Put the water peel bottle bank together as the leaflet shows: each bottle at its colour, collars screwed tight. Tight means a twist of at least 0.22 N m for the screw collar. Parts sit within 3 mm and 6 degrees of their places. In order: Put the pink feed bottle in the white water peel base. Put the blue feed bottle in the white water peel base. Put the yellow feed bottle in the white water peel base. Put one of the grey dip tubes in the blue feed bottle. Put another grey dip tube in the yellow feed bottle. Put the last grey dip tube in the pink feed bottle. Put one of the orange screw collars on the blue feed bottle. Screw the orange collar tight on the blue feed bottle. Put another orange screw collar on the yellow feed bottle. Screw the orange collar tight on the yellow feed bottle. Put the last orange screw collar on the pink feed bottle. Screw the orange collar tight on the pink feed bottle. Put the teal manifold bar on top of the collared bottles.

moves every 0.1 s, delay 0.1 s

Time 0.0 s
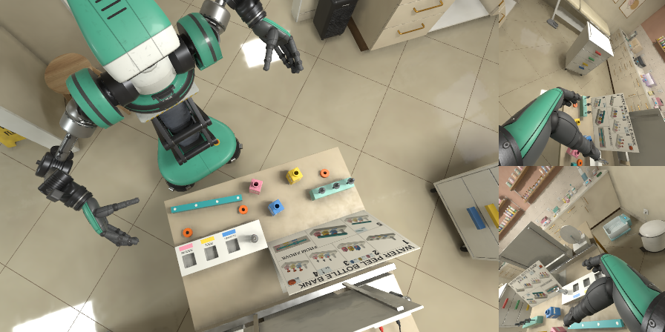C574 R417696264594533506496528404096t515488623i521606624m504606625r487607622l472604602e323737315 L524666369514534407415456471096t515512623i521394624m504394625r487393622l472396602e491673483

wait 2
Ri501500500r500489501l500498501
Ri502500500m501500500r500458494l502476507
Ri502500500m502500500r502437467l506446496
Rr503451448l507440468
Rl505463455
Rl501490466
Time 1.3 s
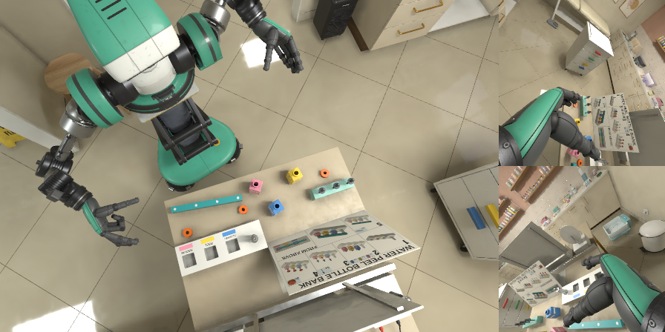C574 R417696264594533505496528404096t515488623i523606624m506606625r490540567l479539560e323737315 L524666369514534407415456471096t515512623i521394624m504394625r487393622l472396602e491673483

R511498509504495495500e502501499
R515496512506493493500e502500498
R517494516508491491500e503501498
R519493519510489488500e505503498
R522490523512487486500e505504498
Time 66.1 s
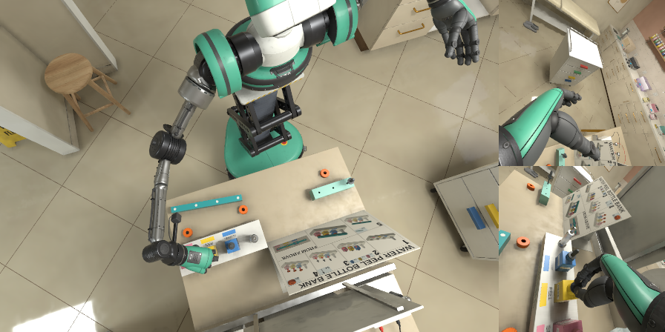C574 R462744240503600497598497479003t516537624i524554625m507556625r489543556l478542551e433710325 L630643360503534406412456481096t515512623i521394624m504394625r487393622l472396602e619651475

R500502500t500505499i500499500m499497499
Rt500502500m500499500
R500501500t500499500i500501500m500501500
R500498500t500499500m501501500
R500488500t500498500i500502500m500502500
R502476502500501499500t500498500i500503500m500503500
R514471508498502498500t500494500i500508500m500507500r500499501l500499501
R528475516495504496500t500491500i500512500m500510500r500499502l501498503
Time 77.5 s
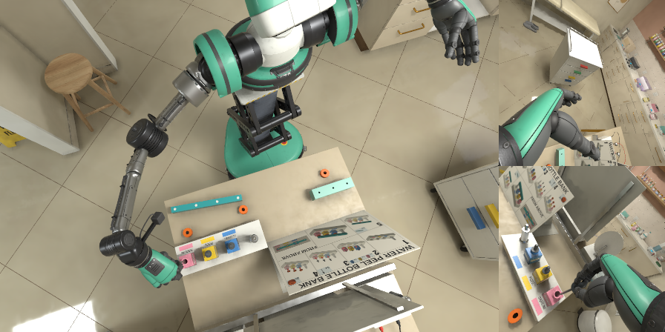C574 R442718234500600499574499432003t515537624i523554625m506556625r490543556l478542551e422695327 L630643360503535406412456481096t515512623i521394624m504394625r487393622l472396602e619652475

R500523500i500498499m500497499
R500514500l500499501
Rt500504498r500499501
Rt499502499i499499500m500498499r500499502l501499502
Rt499501499r500499503l501499502
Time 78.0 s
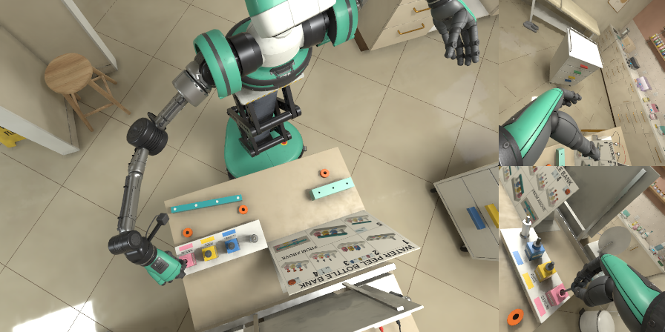C574 R442726234500600498574499432003t515537624i524554625m506556625r490542557l478541552e420698330 L630643360503535406412456481096t515512623i521394624m504394625r487393622l472396602e619652475

R500501500t499503499i499498499m500497498l501499502
R500510500t500504499m500497499
R500520500t500506499
R500529500t500507498i500498499m500497499r500500499l500501499
R500531500t500507498i500497499m500496498r500501498
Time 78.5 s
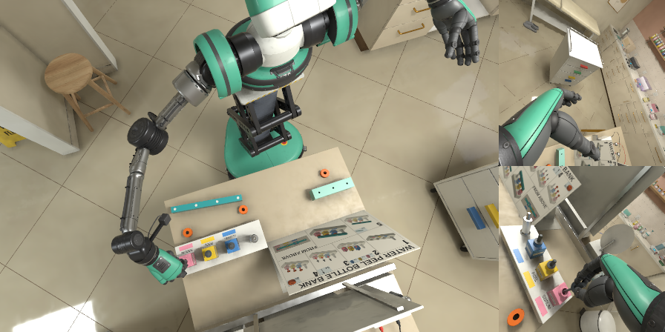C574 R442731234500600498573499432004t515537624i523554625m506556625r490542560l479540554e420699330 L630643360503535406412456481096t515512623i521394624m504394625r487393622l472396602e619652475

R500528500t500506498l500501498
R500521500t500505498m500497498
R500516500i499498499
R500514501t500504499l500500501
R500508500t500506498i499497499m500496498
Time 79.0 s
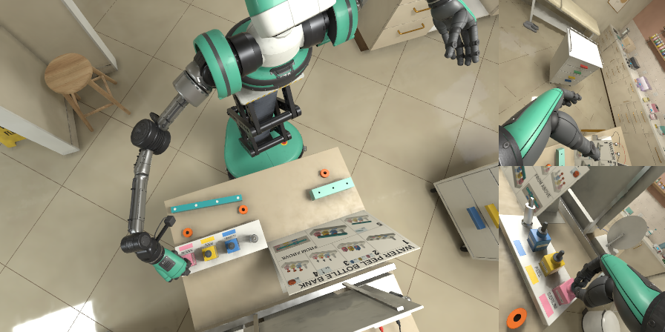C574 R442743234500600498574499432003t515537624i524554625m506556625r490543558l478541552e421704331 L630643360503535406412456481096t515512623i521394624m504394625r487393622l472396602e619652475

Rt500508498i499496499m500495498r500500499l501500500
Rt500510497m500495498l500500499
hold
Rt500507498i499497499m500496499
Rt500502500i500499500m500499500
R500500500t500499500i500501500m500501500l501500501
Rt500499500
R500497500t500498500i500502500m500502500
R500486500500499500500t500498500i500503500m500503500
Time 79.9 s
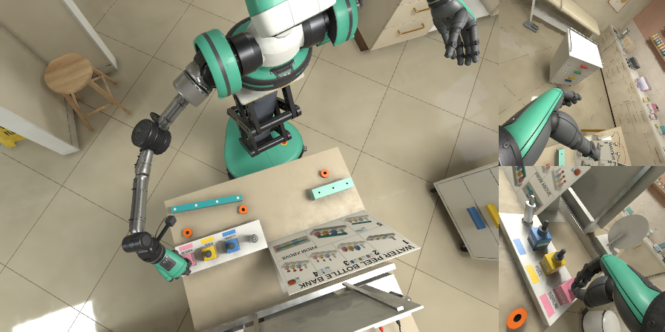C574 R442744234500600498574499432005t515535624i524555625m506557625r490543557l478541552e421704332 L630643360503535406412456481096t515512623i521394624m504394625r487393622l472396602e619652475

R501475502499498500500t500494500i500508500m500507500r500499502l500500501
R508474509496493501500t500491500i500512500m500510500r500499504l500499502e489488506
R516483516494488502500t500499500i500504500m500502500l501497503
R519492519493485503500t500497500i500505500m500504500l501498503
R519499520493483503500t500498500r500500502l500499503
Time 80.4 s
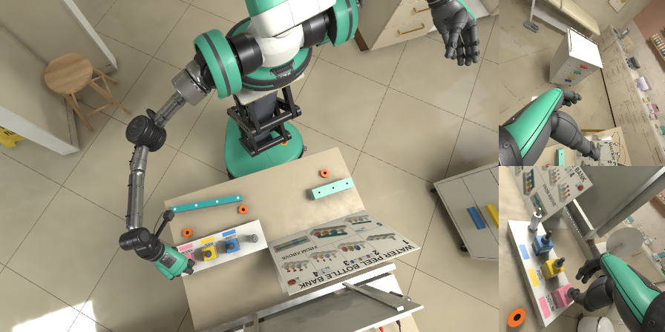C574 R445735237499600493579497439022t515528624i524565625m506565625r490542560l479540555e417700334 L630643360503535406412456481096t515512623i521394624m504394625r487393622l472396602e619651475

R520502521492483503500t500491500i500509500m500509500l500500502
R522503523492483503500t500498500i500502500m500502500r500500502l500500502
R524504525492483503500t500494500i500505500m500505500r500500502
R525504526492482503500t500492500i500508500m500507500l500500502
R526505526492482503500i500508500m500508500r500500502
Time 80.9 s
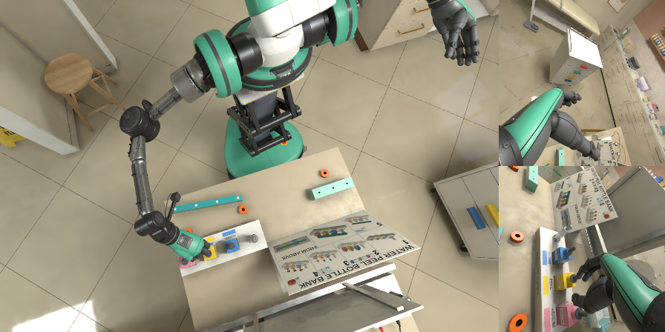C574 R457736247497598478594496466032t515523624i524571625m506571625r490541563l479539558e412702342 L630643360503535406412456481096t515512623i521394624m504394625r487393622l472396602e619651475

R526506525493483503500t500499500i500501500m500501500
R525507524497483503500t500496500i500503500m500503500r500499501
R524507523501483503500t500494500i500505500m500505500
R524507522505483502500t500494500r500499501
R523508521508483502500
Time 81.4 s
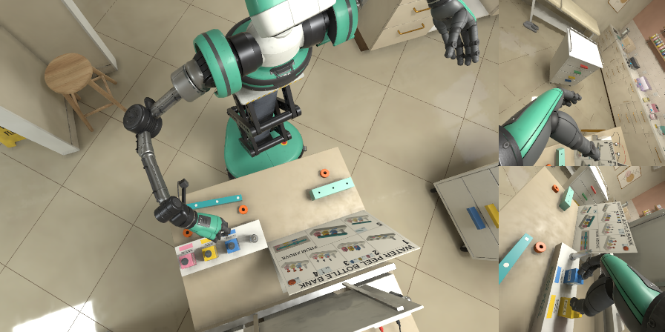C574 R470739260500595469600500497050t515514624i524580625m506579625r490541565l478539560e412707346 L630643360503535406412456481096t515512623i521394624m504394625r487393622l472396602e619651475

R523508520510482502500
R523508519510482502500
R522509519509483503500
R521510518509483503500
R519512516509483503500
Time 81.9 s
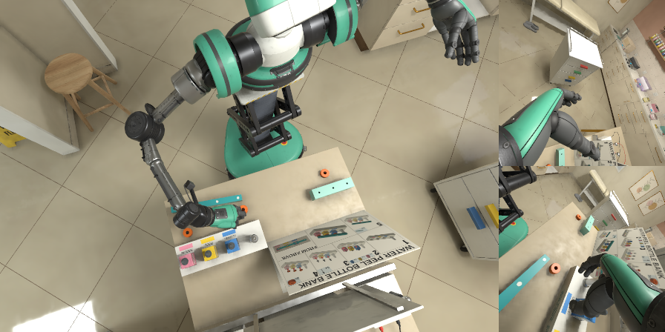C574 R481743271502599484596502528056t515511624i524582625m506582625r490540566l479539560e416705338 L630643360503535406412456481096t515512623i521394624m504394625r487393622l472396602e619651475

R519513515509483502500
R518516514508485502500
R516521513506488502500
R513531511503493501500
R509539509
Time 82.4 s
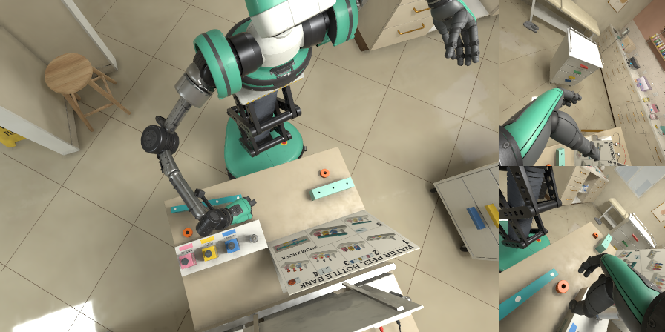C574 R490752279500600499585500553056t515511624i524582625m506582625r490540566l479539560e426713331 L630643360503535406412456481096t515512623i521394624m504394625r487393622l472396602e619651475

R505539506
R502532502
R500519500500500500500
R500509500
hold
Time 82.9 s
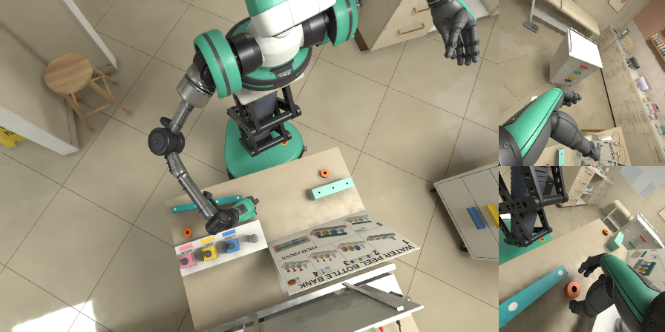C574 R493768281500600500584500555056t515511624i524582625m506582625r490540566l479539560e429718333 L630643360503535406412456481096t515512623i521394624m504394625r487393622l472396602e619651475

hold
hold
hold
R499505500t500502500
R499511500t501507500i500497500m500498500r500500499l500501499
R500514500t500502500i500498500r499500500l500501500
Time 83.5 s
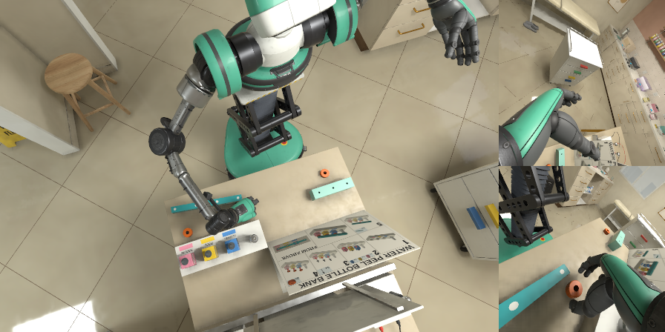C574 R493770281500600500583500555055t515512624i524582625m506582625r490540566l479539560e429719333 L630643360503535406412456481096t515512623i521394624m504394625r487393622l472396602e619651475

R500512499
R500507500
hold
Rt500499500l501499500
Rt500502500i500497500m500497500
Rt500508500i500492500m500492500
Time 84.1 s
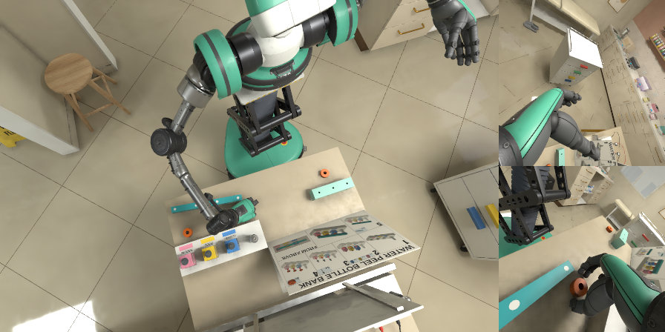C574 R493774281500600500583500555052t515514624i524580625m506580625r490540566l478539560e430720334 L630643360503535406412456481096t515512623i521394624m504394625r487393622l472396602e619651475

Rt500512500i500488500m500488500
Rt500511500i500488500m500488500
R500500500t500504500i500499500m500497500
Rt501508498i499498499m500497498r500500499l500500499
Rt502520494i498492497m500492496r500500497l500500498
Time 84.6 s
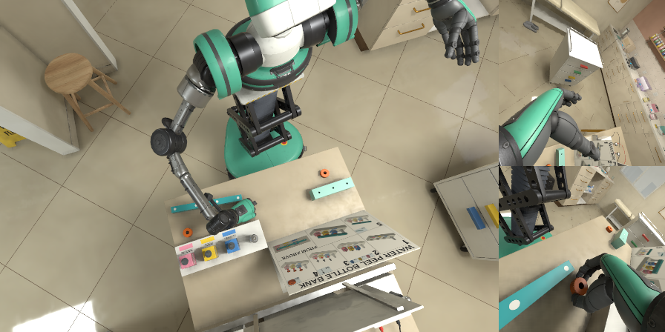C574 R493774281500600500583500555031t515523625i524569626m506569626r490540566l479539560e430720334 L630643360503535406412456481096t515512623i521394624m504394625r487393622l472396602e619651475

Rt503530489i498485496m500486494l501500497
R500498500t502528490m500486495r500500497
R500490500t502528490i498483496m499484495r500500497l501501497
R500479500m499484494
R500471500i498484495r500500497l500500498
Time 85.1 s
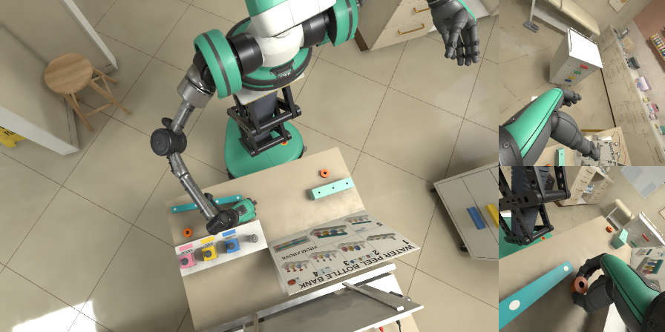C574 R493773281500600500584500555027t516527624i524568625m506569625r490540562l479539556e430720334 L630643360503535406412456481096t515512623i521394624m504394625r487393622l472396602e619651475

R500469500t502529489m500485494r500501497l500500498
R499478500
R500491500i498486496r500501497l500501498
hold
hold
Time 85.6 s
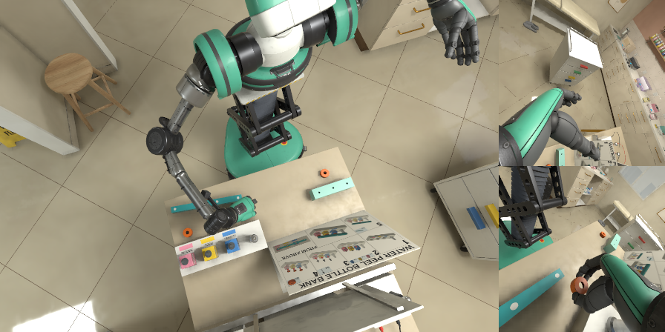C574 R493762281500600500583500555027t515526624i524568625m506568625r490541558l478540553e428717333 L630643360503535406412456481096t515512623i521394624m504394625r487393622l472396602e619651475

R498490495t502528490r500501499l500501499
R496479488
R494470478
R491468471t502527491m500486495r500502499
R490466466500501500500
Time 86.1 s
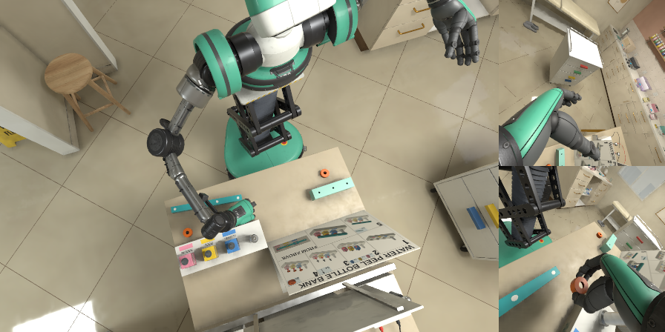C574 R491753275500600500584500555027t515526624i524568625m506568625r490542556l478541551e432714327 L630643360503534406412456481096t515512623i521394624m504394625r487393622l472396602e619651475

R489466463
R489467462t502526491
R489468462i498487496e524473474
R489471461499500501500e526466474
R488476462
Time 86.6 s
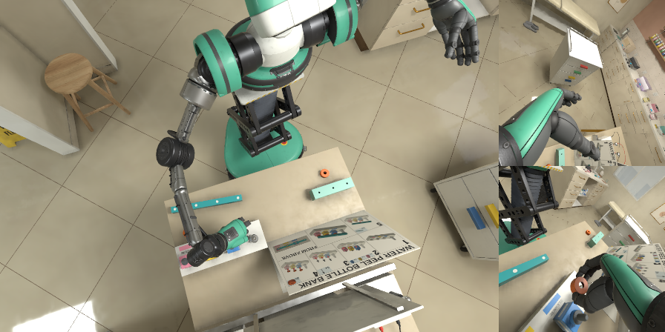C574 R486738258501600501584499554027t515526624i524568625m506568625r490543556l478541551e441706317 L630643360503535406412456481096t515512623i521394624m504394625r487393622l472396602e619651475

R492492473
R496507486
R498511494
R499506497
R499502499
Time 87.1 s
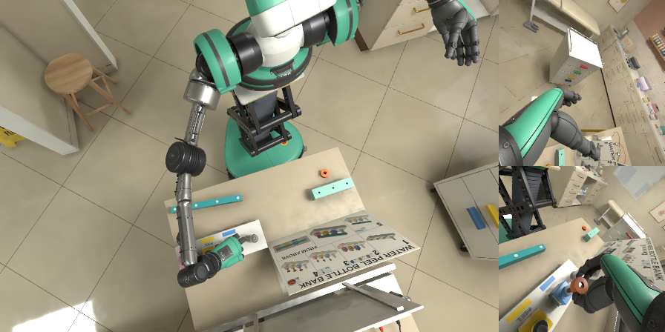C574 R482735247501600500584499554027t515526624i524568625m506568625r490543556l478541551e452696310 L630643360503535406412456481096t515512623i521394624m504394625r487393622l472396602e619651476

R500501500500500501500
hold
hold
hold
R500508501
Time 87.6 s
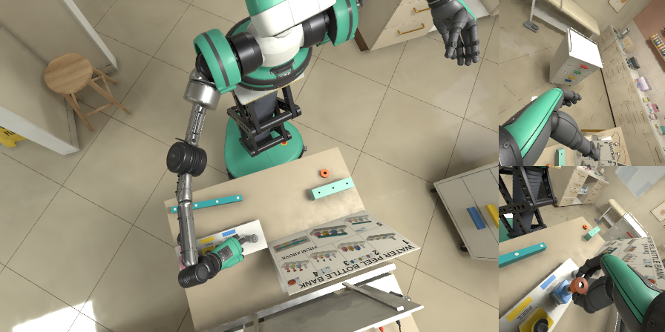C574 R482735246500600500584500554027t515526624i524568625m506568625r490543556l478541551e453696310 L630643360503535406412456481096t515512623i521394624m504394625r487393622l472396602e619651476

R500516501
R500519501
R500518500
R500518500
R500517500
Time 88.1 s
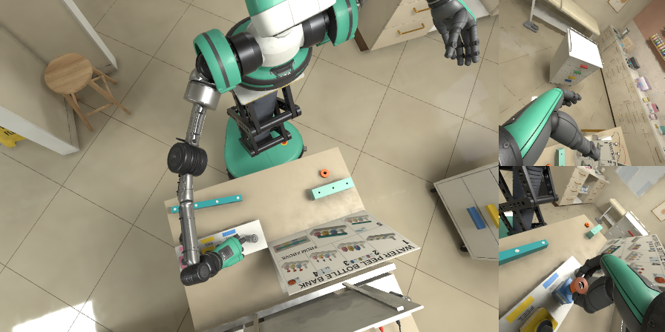C574 R482742247500600500584500554027t515526624i524568625m506568625r490543556l478541551e453699311 L630643360503535406412456481096t515512623i521394624m504394625r487393622l472396602e619651476

R501511500
Rt501527491i498486496
R500502500
hold
R499503500500504500500
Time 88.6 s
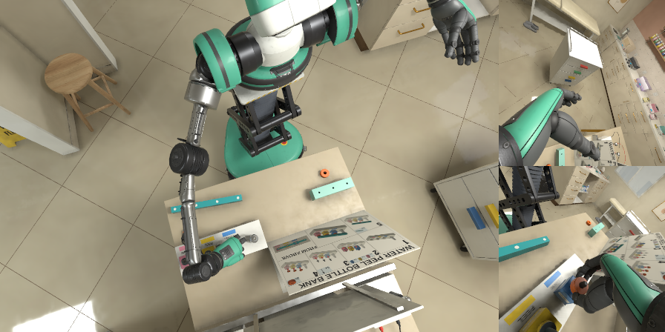C574 R483747247500600500584500554027t515526624i524567625m506568625r490543556l478541551e454700311 L630643360503534406412456481096t515512623i521394624m504394625r487393622l472396602e619651476

R500504500500522500500
R500504501500542500500
R499504501500554499500e441521537
R500504501500556499500e443510539
R501503501501556499500e449498536
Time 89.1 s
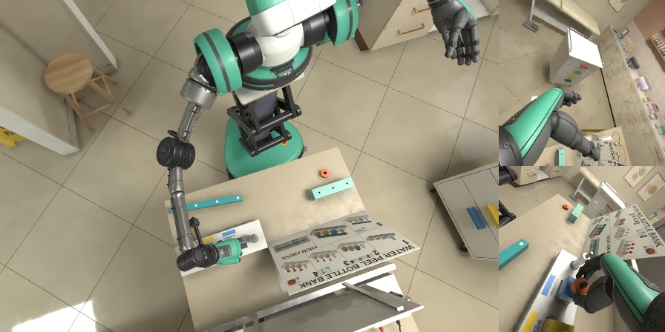C574 R483747247499600500600501509027t513526624i524567625m506568625r490543556l478541551e438707320 L630643360503534406412456481096t515512623i521394624m504394625r487393622l472396602e619651476

R501503501501556499500
R501503501500554499500t505526491i497488496m500486495
R501503501500552499500e480490517
R502503501500551499500
R502503501500551500500t505528490i498487496
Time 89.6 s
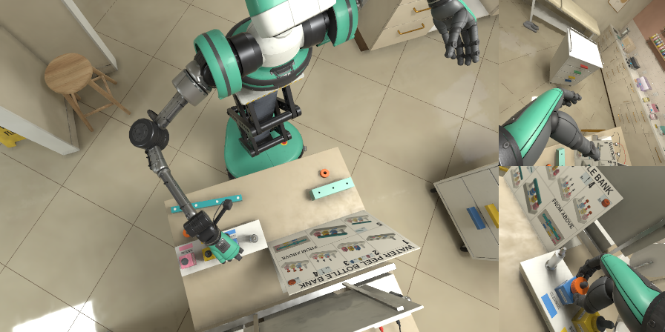C574 R483747246500600500565500424027t513526624i523567625m506569625r490543556l478541551e419703333 L631643360503535406412456481096t515512623i521394624m504394625r487393622l472396602e619652475

R501503500501552500500
R501503499501555500500t506529490i498486496m500485495
R501502499500556500500
R501502499500556501500t505528491
R501501500501544501500t502514497i499493499m500493498
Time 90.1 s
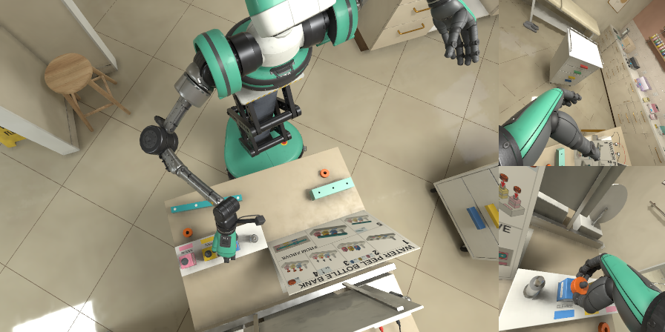C574 R483747246501600500477500403027t514526624i523567625m506569625r490543556l478541551e427711330 L630643360503535406412456481096t515512623i521394624m504394625r487393622l472396602e619651475

R501501500501525501500t499500500i500500499m499500500
R501502501500496501500t499499500i500501500m500501500
R500501501500468500500t500499500i500502500m500501500
R499501502500450500500t501499500i500502500m500502500
R499499502500444500500t500497500i500503500m500503500
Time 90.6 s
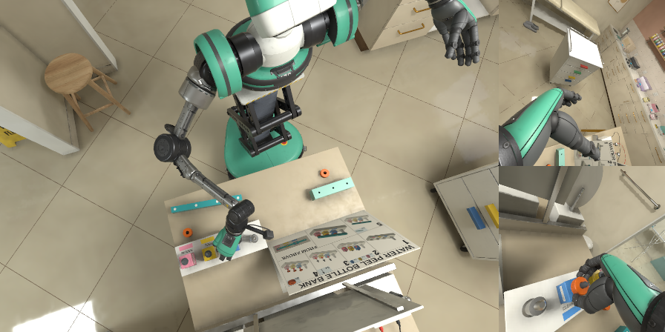C574 R484747246500600500458500409032t513523624i524569625m506571625r490543556l478541551e433715327 L631643360503535406412456481096t515512623i521394624m504394625r487393622l472396602e619652475

R499499502500444500500t500491500i500507500m500508500r500499502l501498502
R500499501500445499500t501493500i500507500m501506500r500498506l501498505e476473510
R499499500499447499500t501496500i500504500r500498504l501498505
R499497499499449498500m500499500r500497504
R499498499499449499500m500499500r500498504l500500502
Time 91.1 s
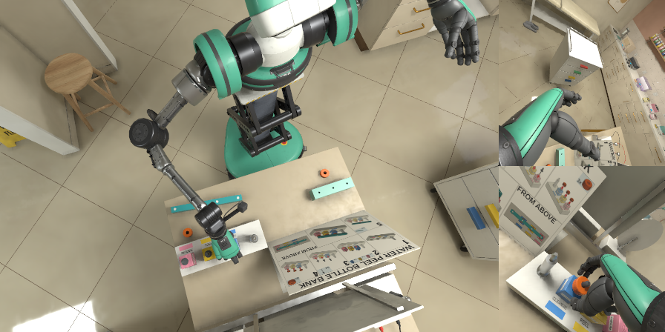C574 R483748247498600501551501414047t514516624i524577625m506578625r490541560l479539555e419703333 L630643360503534406412456481096t515512623i521394624m504394625r487393622l472396602e619652476

R499498498500447499500l500500502
R499499498500445499500
R500499498500444499500r500501502l500500502
R501500499500443500500e550492463
R502499499500444501500
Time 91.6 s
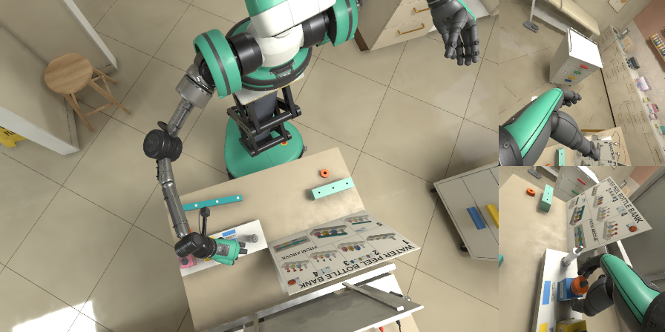C574 R482747246500600500599500490046t514516624i524577625m506577625r490539565l479539558e432708323 L630643360503535406412456481096t515512623i521394624m504394625r487393622l472396602e619652475

R501497499500450501500
R501497500500467501500
R500498501500485501500t501504500i500497500m500497500
R498499501500497501500t501509500i500492500m500491500
R499500500500507501500t500512500i500489500m500488500
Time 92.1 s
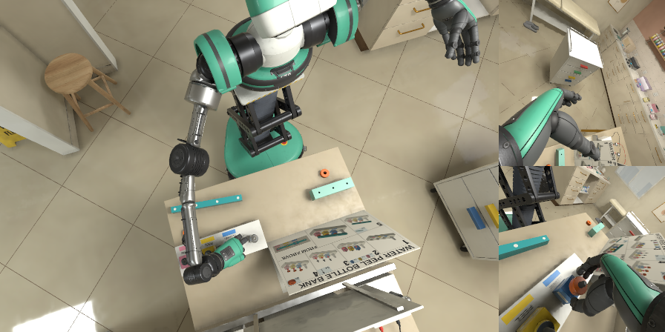C574 R483747246501600500583500556045t515517624i524576625m506576625r490540566l478539559e454699310 L631643360503535406412456481096t515512623i521394624m504394625r487393622l472396602e619652475

R499502500500527501500t500502500i500498500m500499500
R500502501500545500500t501508498i499498499m500498498r500500499l501500499
R499501501500554499500t503521494i499492498m499493497r500500497l501501498e440517537
R499499501500556498500t504531489i498485496m499486495l501500497
R500499502500557498500r500500497l501500497
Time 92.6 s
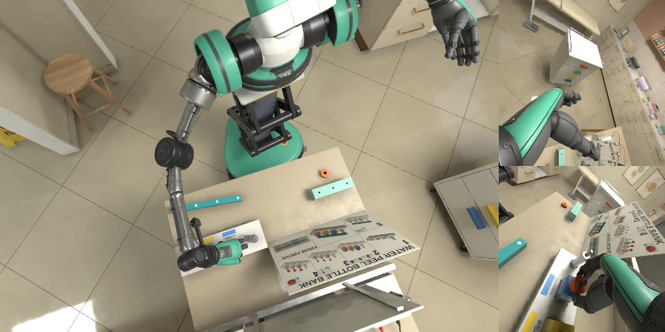C574 R483748246499600500600501507029t514526624i524570625m506569624r490540564l479539558e437706320 L630643360503535406412456481096t515512623i521394624m504394625r487393622l472396602e619652475

R501499502500556499500t504529490i498483495m500485495r500500497
R502499502500553499500i498482495r500500497l500500498
R502500501500550499500r500500497l500500498
R501500501500549499500t505529489r500500497l500500498
R501500500500550499500
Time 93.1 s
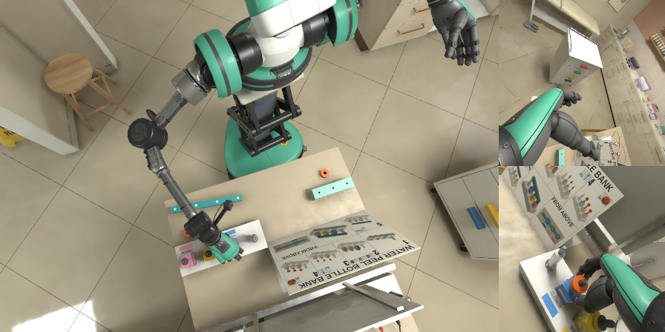C574 R483747246499600501564501423027t514526624i525569625m506567624r491540560l479539554e419701332 L630643360503535406412456481096t515512623i521394624m504394625r487393622l472396602e619652475

R501500500499552500500i497484495r499501498l500501498
R501500499499555501500
R500500499500556501500
R501499499500556500500t506528490m499487495r500501499l500501499
R501499499500544501500t503514496i499492498m500494498
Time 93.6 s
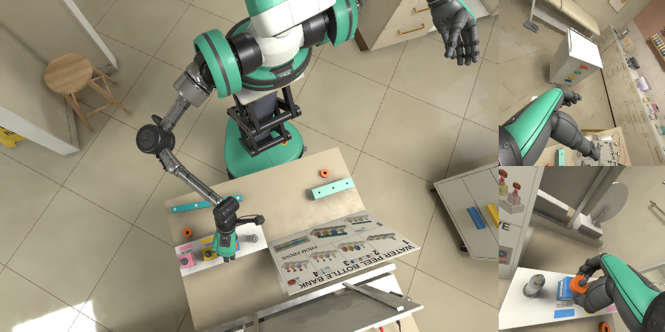C574 R483748246500600500477500403027t514527624i524569625m506567624r490541557l479540552e426708329 L630643360503535406412456481096t515512623i521394624m504394625r487393622l472396602e619652475

R501499500500525501500t499500500i501500500m501500500r500500501l500500501
R500499500500496501500t499499500i500501500m501501500r500499501l500499501
R499499501500468501500t500499500i500502500m500502500
R499499501500450500500t500499500i499502500m500502500
R499500501500444500500t500498500i500503500m500503500
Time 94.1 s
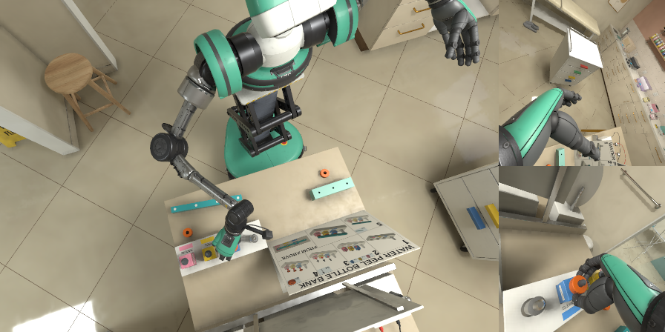C574 R483748246500600500458500409031t514524624i524571625m507569625r490540558l478540552e431712327 L631643360503535406412456481096t515512623i521394624m504394625r487393622l472396602e619652475

R500499501500444499500t500491500i500507500m500507500r500500503l501499502
R500499500499445499500t501493500i500506500m500507500r500499504l501499504
R500499499499447499500i499502500l500500503e489481504
R499499499499449499500t501499500r500501504l500500502
R499498498500450499500r500501504l500500502
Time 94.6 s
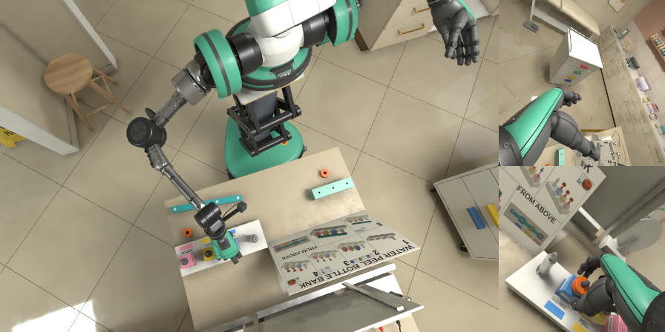C574 R483748247498600500558501419046t515516624i524577625m506577625r490539562l478539556e419700332 L630643360503534406412456481096t515512623i521394624m504394625r487393622l472396602e619651476

R500499499500449499500
R501499498500447499500r500500502l500500502
R500500499500445499500
R501500499500444500500l501500502
R501499499500444501500
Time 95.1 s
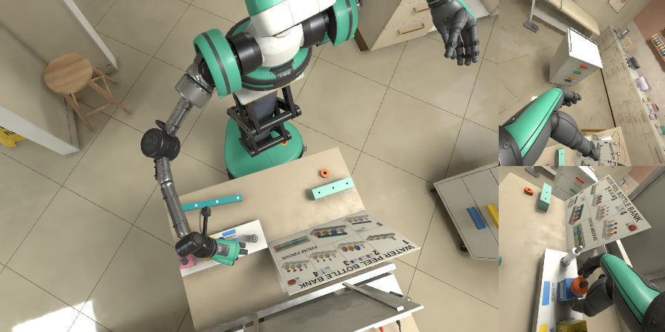C574 R482748246500600500599500488046t515516624i523577625m507578625r490540565l478539558e431706324 L630643360503535406412456481096t515512623i521394624m504394625r487393622l472396602e619651476

R501498500500448501500
R501498501500465501500
R500498501500483501500t500503500i500498500m500498500
R498499500500496502500t500508500i500492500m500492500
R499499500500502501500t500512500i500489500m500489500
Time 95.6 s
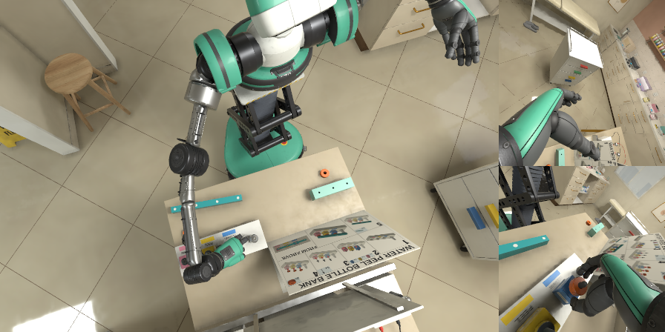C574 R483747246501600500583499556045t515517624i523576625m506577625r490540566l479539560e454699311 L631643360503535406412456481096t515512623i521394624m504394625r487393622l472396602e619651475

Rt500511500i500490500m500489500
Rt501505499i500498500m500499500l500500499
Rt502517495i499493498m499496498r500500497l500500498
Rt504529490i498488496m499490495l500500497
Rt503529490i498485495m499488495r500500497
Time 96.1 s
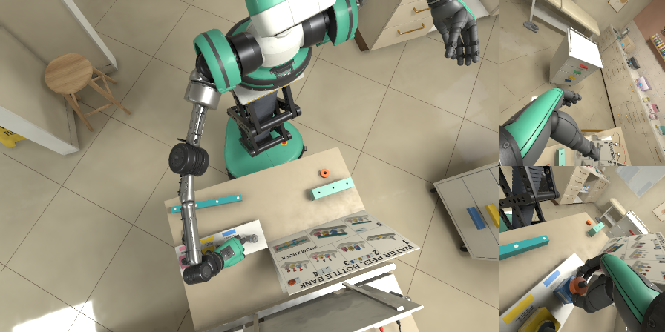C574 R483747246500600500584500554029t515525624i524569626m506569625r490540565l479539559e454699311 L630643360503535406412456481096t515512623i521394624m504394625r487393622l472396602e619651476

R500501500500507500500t503530489i498481494m500485494r500500497l501501497
R500502500500527500500t503525492i498484496m500488496r500500497e464514516
R499502501500546500500t503522494i498486497m500490497r500500497l501501498
R498502502501554499500t504525492i498485496m499489496r500500497l500500498
R499502502500556498500t504529490i498484496m500487496l500500498
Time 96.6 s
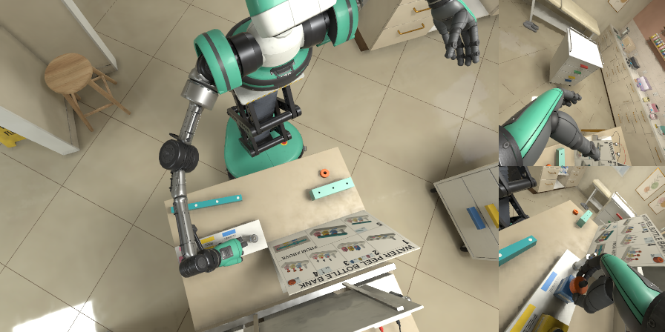C574 R483747246499600500597501524028t514526624i524568625m506568624r490540560l479540554e441704316 L631643360503535406412456481096t515512623i521394624m504394625r487393622l472396602e619652475

R500502501500557499500t505531489i498483495m500487495r500501498l500500498
R501502502500555499500l500501498e459481529
R501502502500551499500t506530489r499501499
R501502502500548499500i498484495r499501499
R501503502500548499500
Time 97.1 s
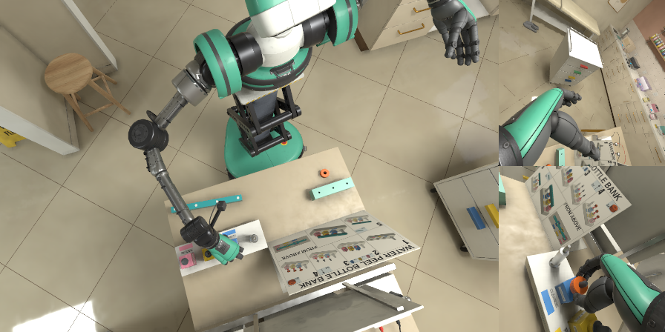C574 R483747246499600500570500428027t513526624i524568625m507568624r490541557l479541551e418698332 L630643360503534406412456481096t515512623i521394624m504394625r487393622l472396602e619652475

R501503501500548500500
R501503501500550500500t507529490r500501499l500501500
R501503500501553500500
R501502500501556500500
R501502500500557501500t505528490m499488496r500501499
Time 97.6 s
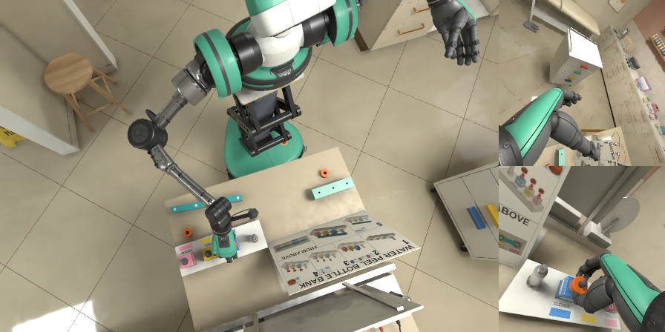C574 R483747246501600500499500400027t514526624i524568625m507568624r490542556l478542551e421702331 L630643360503535406412456481096t515512623i521394624m504394625r487393622l472396602e619652475

R501502500500546501500t502515496i499492498m500494498
R502501501500526501500t499500500i500499500m501500500r500499500
R501501501501499501500t500499500i500501500m500501500r500499500
R500501501501470501500t501499500i500502500m500501500
R498501501500451500500t501499500i500502500m500502500
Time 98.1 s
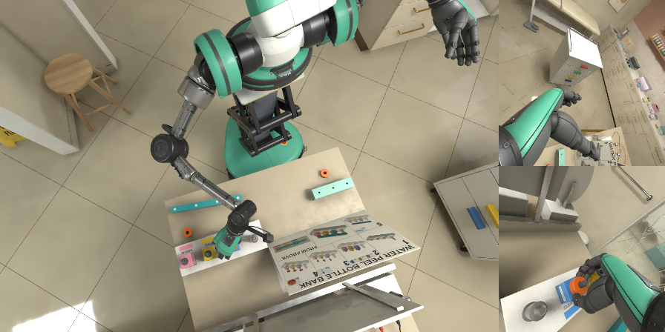C574 R483747246500600500444500417031t514524624i525569626m507569624r490542556l478542551e434711324 L631643360503535406412456481096t515512623i521394624m504394625r487393622l472396602e619652475

R499500501500444500500t500498500i500502500m500503500
R500499500500445500500t500491500i499508500m500509501r500498502l501498502
R500499500499448499500t500493500i499506500m500507501r500499506l500499503
R500499499499450498500m500504501r500499505l501498505e488480505
R499499499499452499500l500499504
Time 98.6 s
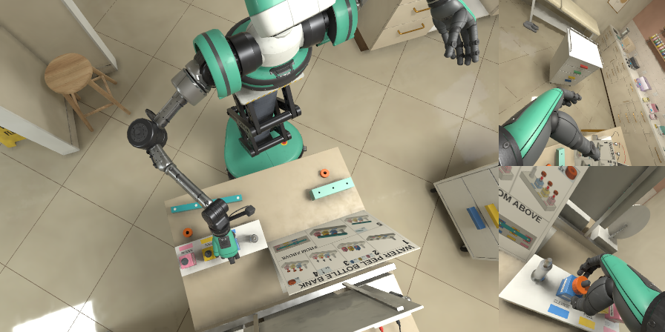C574 R483748247499600501531501405045t515517624i524577626m507577625r490540559l478541553e418700332 L630643360503534406412456481096t515512623i521394624m504394625r487393622l472396602e619652475

R498498498499453499500i500499500r500500502
R499499499500451499500r500500502l500500502
R500499498500448499500r500500502
R501499498500446500500r500500502l500500502
R501500499500444500500r500500502
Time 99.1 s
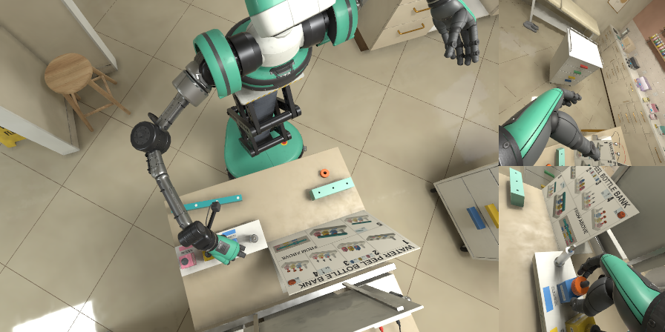C574 R482748246500600500592500462047t514516624i524577626m507578626r490540563l478540558e424702328 L630643360503534406412456481096t515512623i521394624m504394625r487393622l472396602e619652475

R501500499500443500500r500500502
R501500499500443501500l501500501
R501498500500458501500
R500497501500478501500t500501500i500498500m500498500
Rt500507500i500492500m500492500
